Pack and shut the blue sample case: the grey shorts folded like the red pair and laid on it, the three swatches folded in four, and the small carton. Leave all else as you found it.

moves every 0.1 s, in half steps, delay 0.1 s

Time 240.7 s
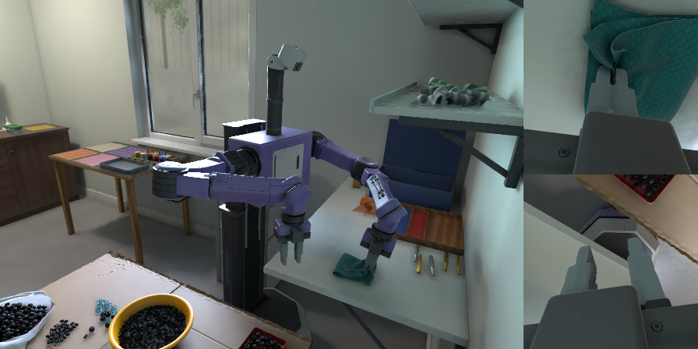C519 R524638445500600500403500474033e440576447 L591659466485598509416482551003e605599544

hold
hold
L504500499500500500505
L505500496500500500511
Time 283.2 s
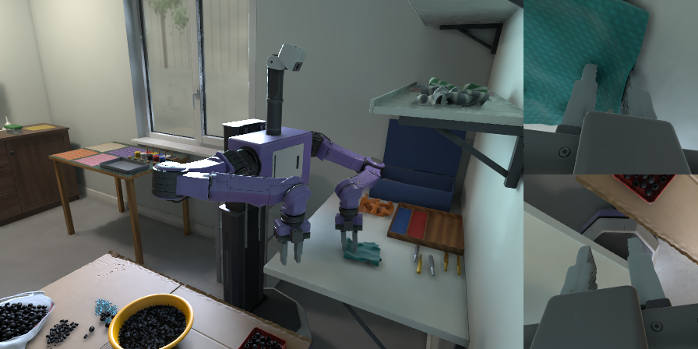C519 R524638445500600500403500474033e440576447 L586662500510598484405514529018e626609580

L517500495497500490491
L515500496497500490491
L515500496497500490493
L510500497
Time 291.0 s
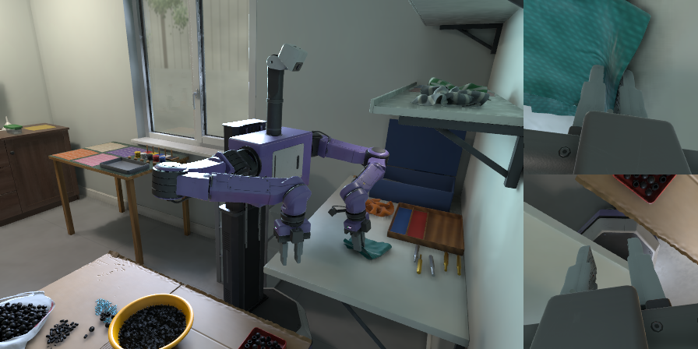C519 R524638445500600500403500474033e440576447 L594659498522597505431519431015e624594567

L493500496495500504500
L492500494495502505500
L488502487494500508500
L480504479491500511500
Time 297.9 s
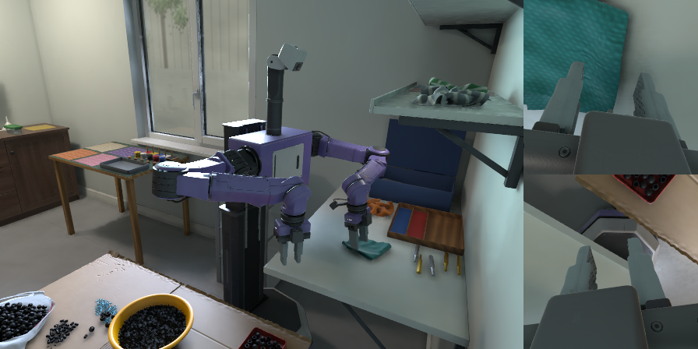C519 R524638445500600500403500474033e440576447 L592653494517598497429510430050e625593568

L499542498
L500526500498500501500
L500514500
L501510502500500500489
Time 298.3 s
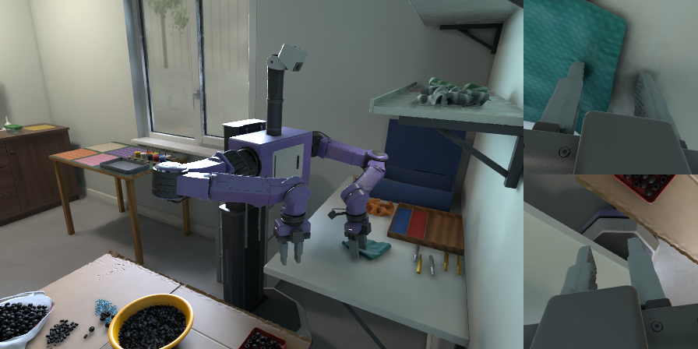C519 R524638445500600500403500474033e440576447 L592661493518598498433510427050e623597567

L504508505501500498500
L508504508505500495477
L511502511506500492500
L512502513509500493490
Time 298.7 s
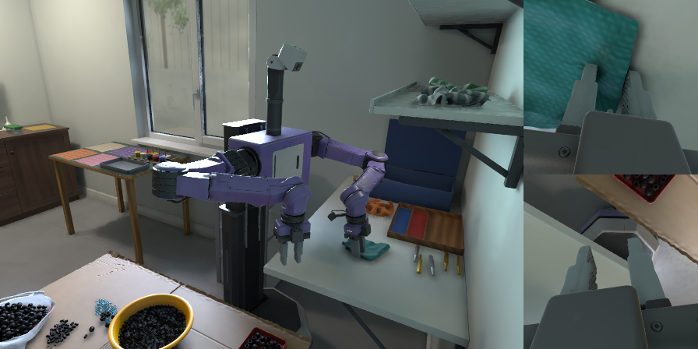C519 R524638445500600500403500474033e440576447 L592662493519598498433512426028e623597567

L512502513509500493490
L512500513509500493491
L514500513508500492491
L512500513506500492493e499498498
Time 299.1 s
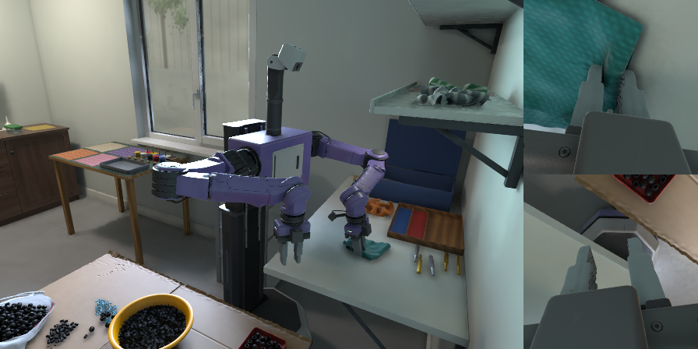C519 R524638445500600500403500474033e440576447 L594662495523597503434517427014e623596566

L508500508505500495495
L504500505501500498495
L502500501
hold
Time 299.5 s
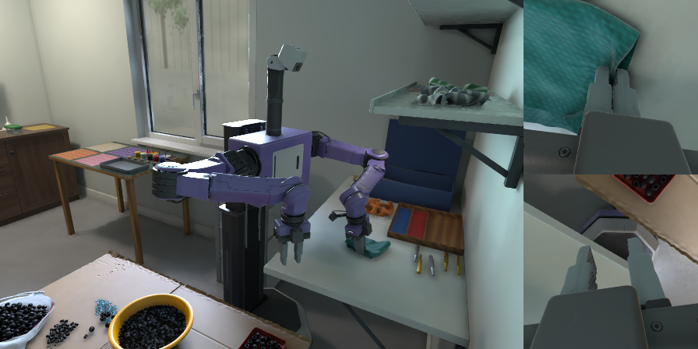C519 R524638445500600500403500474033e440576447 L596662497526596506434522428006e623595566

hold
hold
L509470510499500502490
L520438519e519464530
L528414526497498505500e524452541
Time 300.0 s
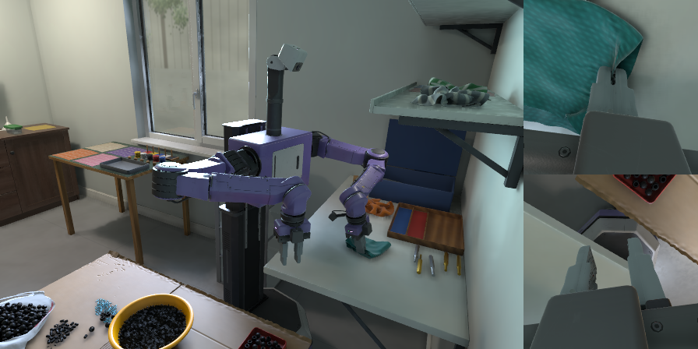C519 R524638445500600500403500474033e440576447 L596661497526596506435522428002e623594566

L529414529497496505500e525454545
L527418530495494505500e519456545
L527420532497494503500e517456547
L536422540497494503500e518460559
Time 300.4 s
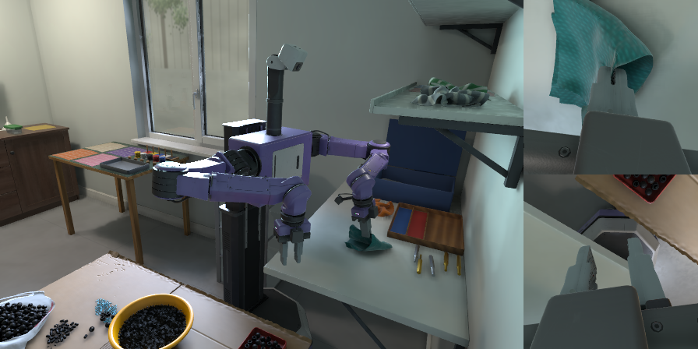C519 R524638445500600500403500474033e440576447 L601646502523597504435518426002e628586574

L545426550497492503500e517462570
L551428558497492503500e516464581
L552430562497492503500e513472586
L552430562497492503500
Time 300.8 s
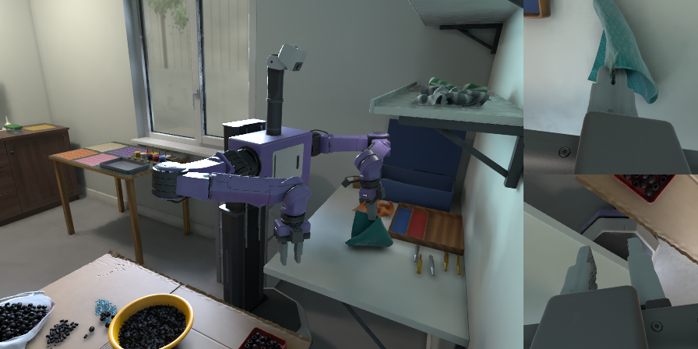C519 R524638445500600500403500474033e440576447 L607634509522598502438515423002e631579586

L549434559497492503500
L535454542
hold
hold
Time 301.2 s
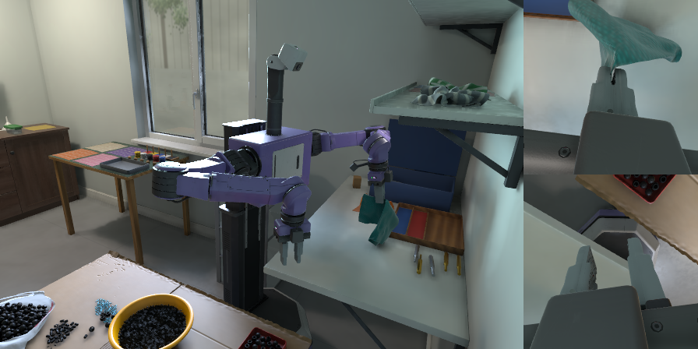C519 R524638445500600500403500474033e440576447 L616621521520598500441512420002e631575600

hold
hold
hold
hold
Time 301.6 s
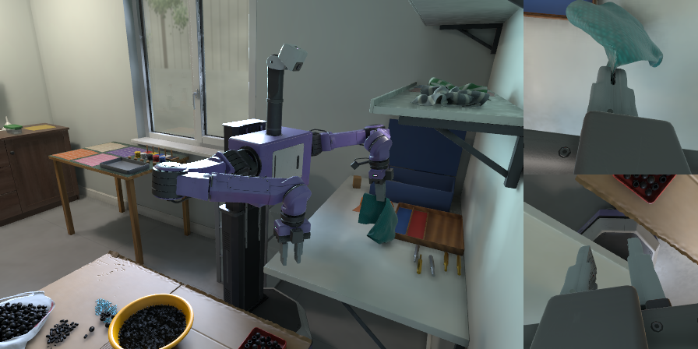C519 R524638445500600500403500474033e440576447 L617620521520598501441512420002e631575601

hold
hold
hold
hold
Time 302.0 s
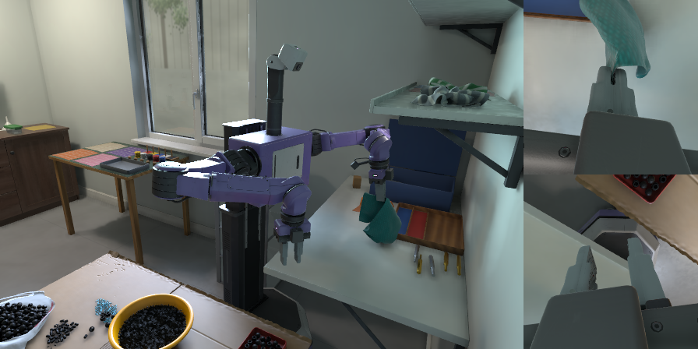C519 R524638445500600500403500474033e440576447 L617620521520598501441512420002e631575601

hold
hold
hold
hold
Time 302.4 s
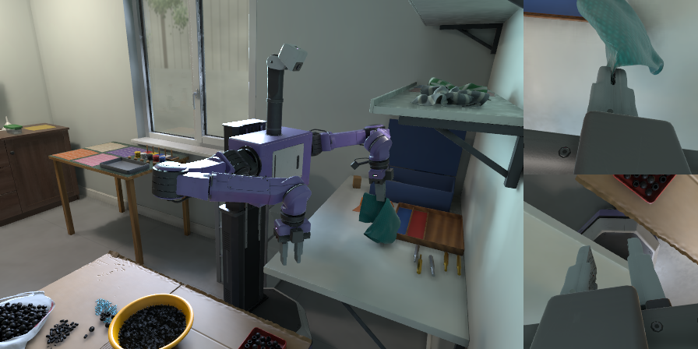C519 R524638445500600500403500474033e440576447 L617620521520598500441512420002e631575601

hold
hold
hold
hold
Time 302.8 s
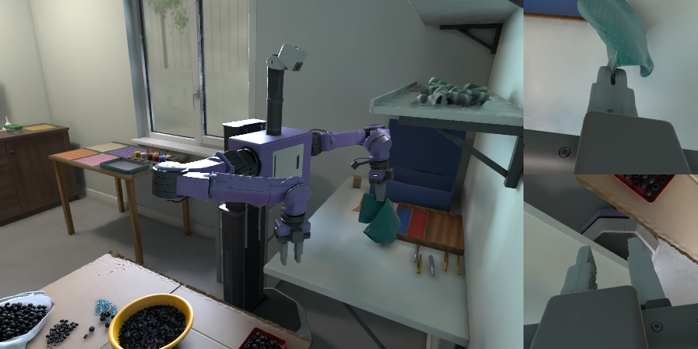C519 R524638445500600500403500474033e440576447 L617620521520598501441512420002e631575601

hold
hold
hold
hold
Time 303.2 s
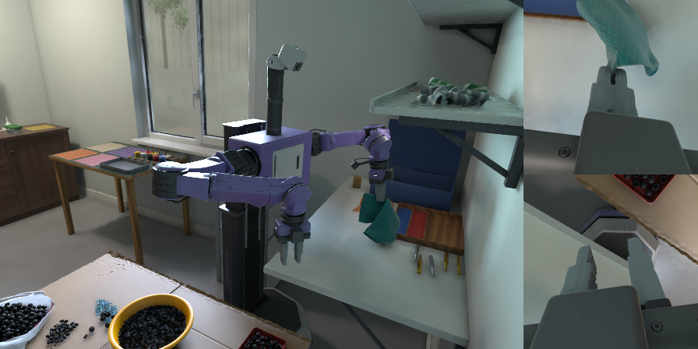C519 R524638445500600500403500474033e440576447 L617620521520598501441512420002e631575601

hold
hold
hold
hold
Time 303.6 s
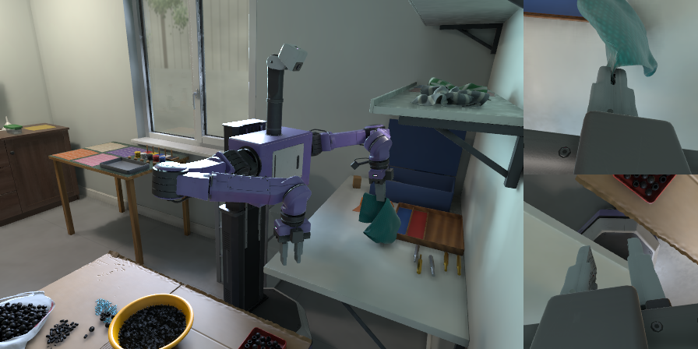C519 R524638445500600500403500474033e440576447 L617620521520598501441512420002e631575601

hold
hold
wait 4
L496502501499500502500
L470516504497500505500
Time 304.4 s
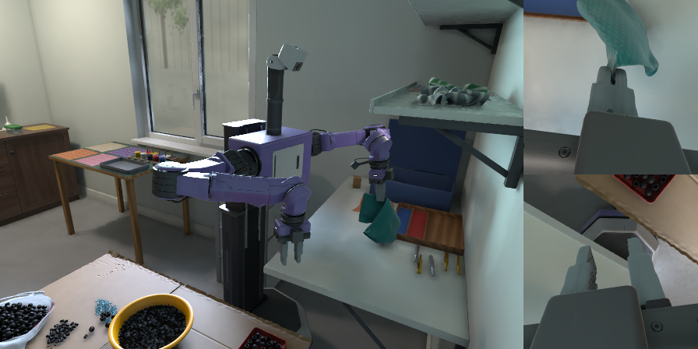C519 R524638445500600500403500474033e440576447 L617620521520598501441512420002e631575601

L442532508496498507500
L418544512496498509500e502518491
L412548512496498509500e503522487
L415546507499500504500e503520472
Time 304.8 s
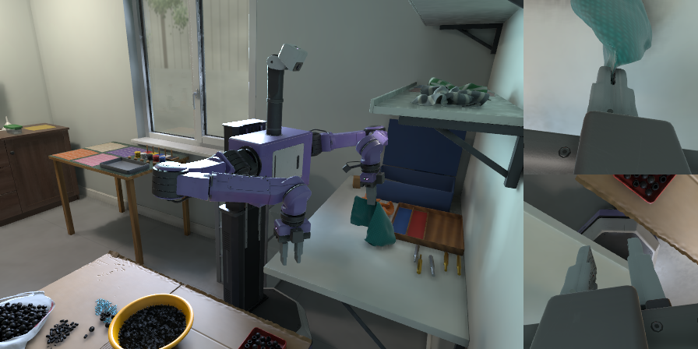C519 R524638445500600500403500474033e440576447 L607626523516599498442508419002e632576600

L421542501502500499500
L424538496505500495500
L426536494507500494500
L426536494506500492500
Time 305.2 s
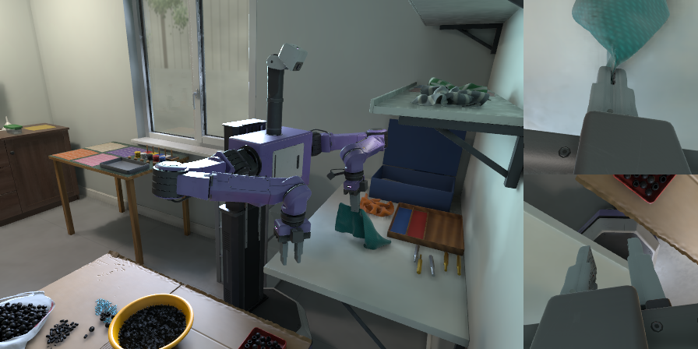C519 R524638445500600500403500474033e440576447 L593634523517599500442510419002e632578593

L426538494507500494500e480494419
L423542484509498495500e471506404
L421544470512498499500e462514394
L418546460512498499500e453512391
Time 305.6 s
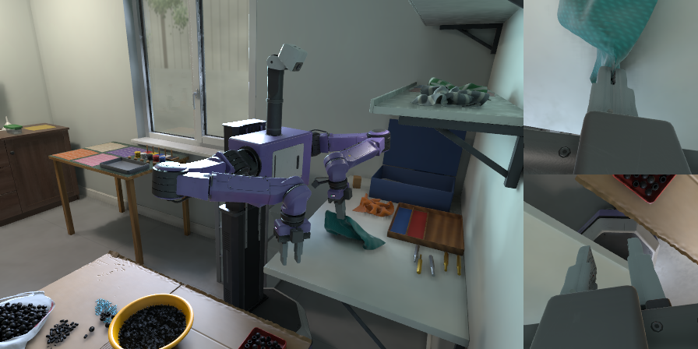C519 R524638446500600499403500474033e440576447 L579641521520598505443516420002e628576578

L422546459513500501500e447514398
L445532474e463510435
L472516487502500501500e484510471
hold
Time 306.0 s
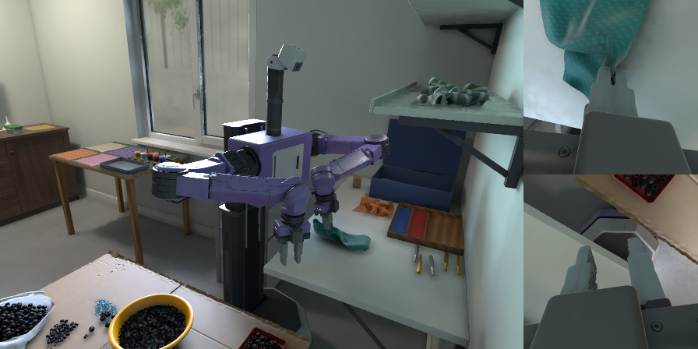C519 R524638445500600500403500474033e440576447 L567648514521597512443522421002e620578560

hold
L502498501
hold
hold
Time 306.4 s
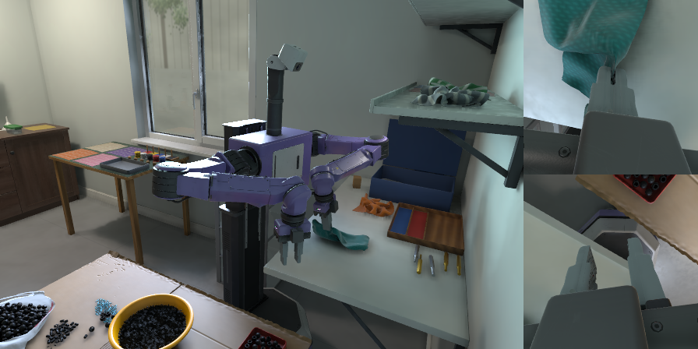C519 R524638445500600500403500474033e440576447 L567648514520597512443521421002e620579560

hold
L484514486505494503500
L467528470508486508500e472522460
L451538458511482511500e463532448
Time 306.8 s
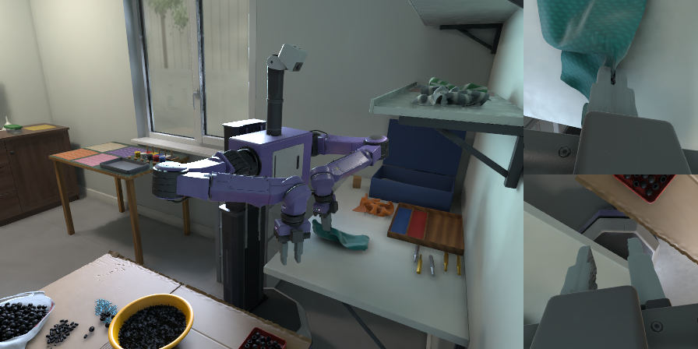C519 R524638446500600500403500474033e440576447 L566649513519597513444522420002e619579559

L448540454510480512500e459538449
L445544451501480510500e463540456
L447546450494480510510e463544463
L462534461489486507506e480534481
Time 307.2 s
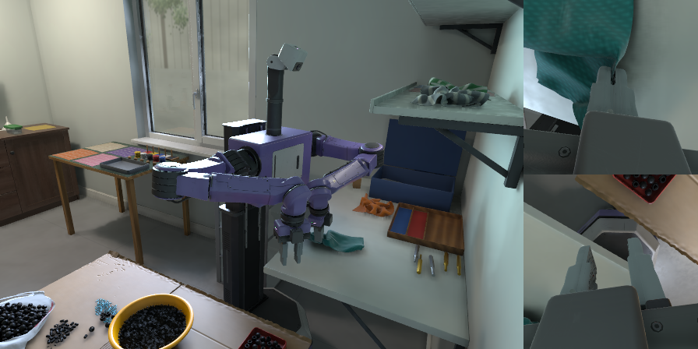C519 R524638445500600500403500474033e440576447 L557656505511597520453523415002e612585550

L479516477491492505508e489520491
L493504489
L496498493494500502507
L496498493
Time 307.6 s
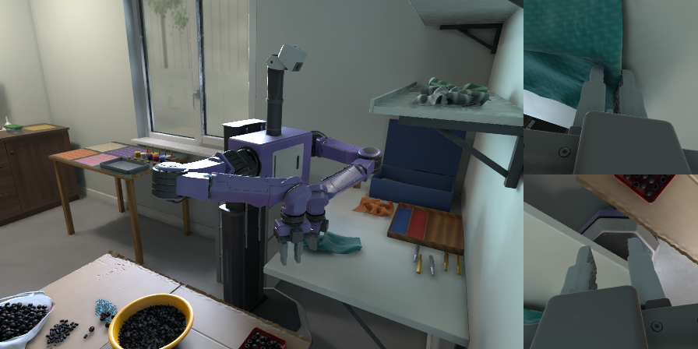C519 R524638445500600500403500474033e440576447 L553659500508598516457518412023e609589547

L493500491495500504500
L491500484493500504500
L487502477489500507500
L485502469486500508500
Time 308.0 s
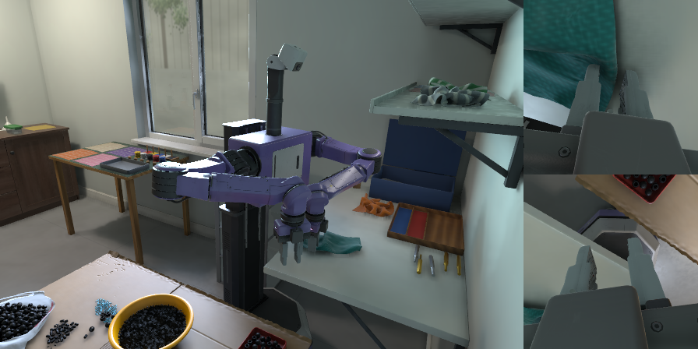C519 R524638445500600500403500474033e440576447 L551660498506599513457514411022e609590547

L483500469486500508504e498522501
L489484476487500506500
L494466487492500502503
L500450494494500502500
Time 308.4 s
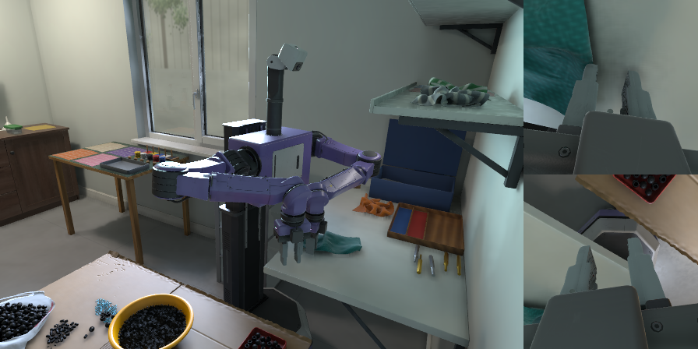C519 R524638445500600500403500474033e440576447 L549658493502600505456505410030e609593547

L502444499498500501505e507468504
L507440517498502501500e517470516
L510436535499504502505
L514434550499506502500
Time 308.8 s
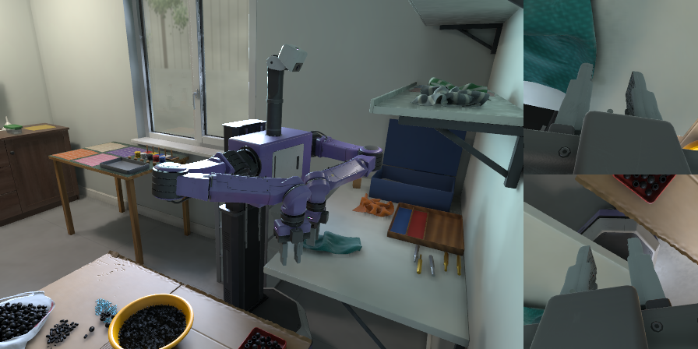C519 R524638445500600500403500474033e440577447 L550648494501600503456503410040e610587548

L515434554498506501506e534454540
L515434556498506501500e530456541
L513434555498506501504e528460542
L513434555499506502500e524460543
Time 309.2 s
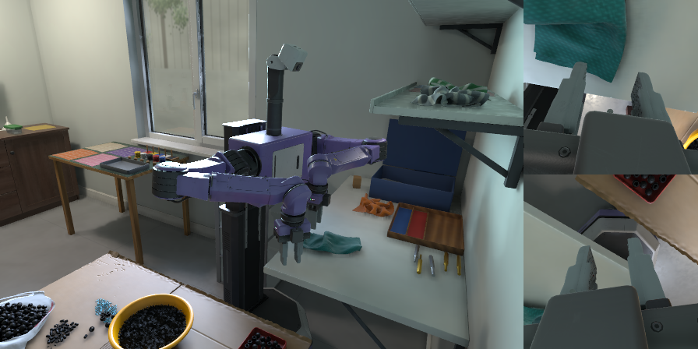C519 R524638445500600500403500474033e440576447 L552637503500600500452501412050e616580555

L514436552e522462544
L510456537500504500500
L505478519
hold
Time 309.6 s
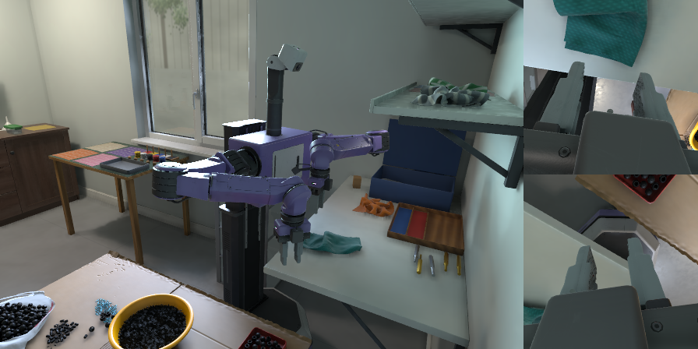C519 R524638446500600500403500474033e440576447 L554627512500600499450499413050e621573563

hold
hold
L528510513500514500503
L556518524500526500505e535534551
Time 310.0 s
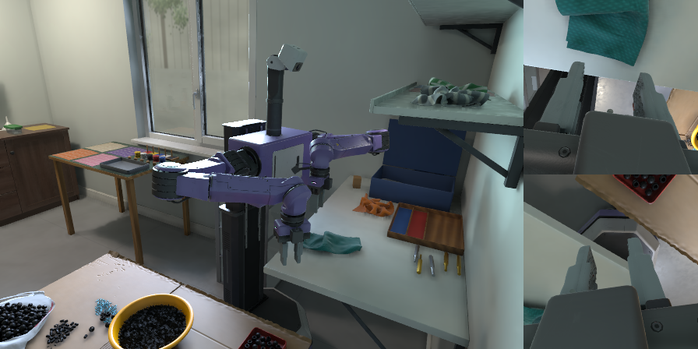C519 R524638445500600500403500474033e440576447 L554627512500600500449500414050e621573563

L579524532500536500500e544550571
L584526535500540500500e543552579
L584526535500540500500e535548582
L582526533502540499503e528548579
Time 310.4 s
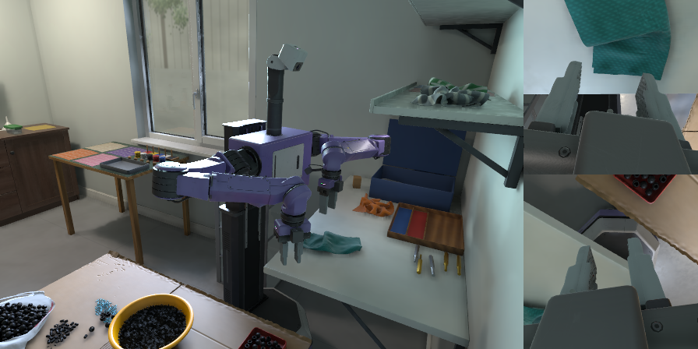C519 R524638445500600500403500474033e440576447 L565630516499600499434499424055e627580574

L579524532502540499500
L582526533502540499500
L584524533499540498500
L577524533499536498500e508534581
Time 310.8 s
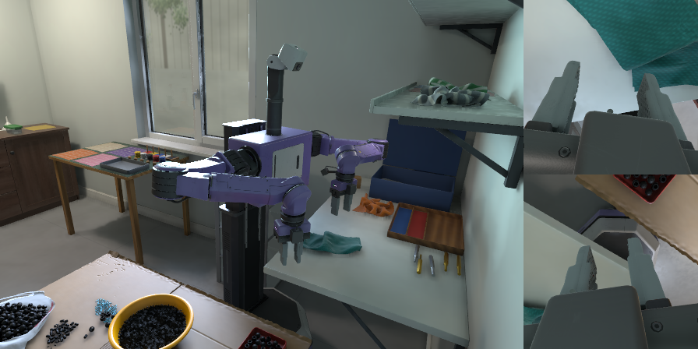C519 R524638445500600500403500474033e440576447 L582635523499600500416499446058e631588588

L554516522499526498500e502528553
L526508511502512499503
hold
hold
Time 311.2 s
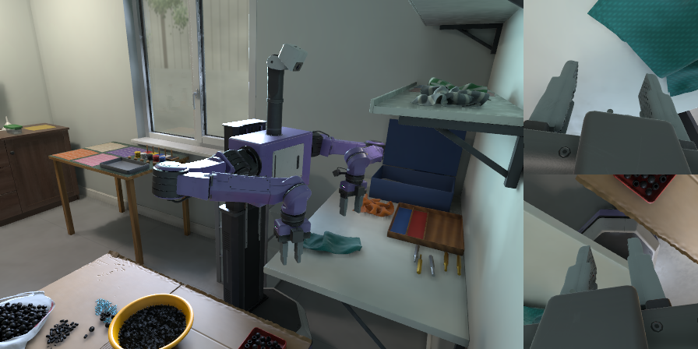C519 R524638446500600500403500474033e440576447 L590638527499600500409499458061e632593599

hold
hold
hold
L503512489499512502496
